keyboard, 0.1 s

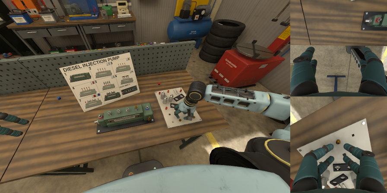R 225 537 281, 0 100 0, -98 0 18, 23, tips 18 -19 131, 19 20 131, -19 19 131, -19 -20 131. L -445 288 94, 0 100 0, 98 0 22, 112, tips 19 66 131, 19 -66 131, -19 -66 131, -19 66 131. Base. Head -13 52. Camera 594, 0 78 62, 100 0 0

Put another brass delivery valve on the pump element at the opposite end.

R> f6
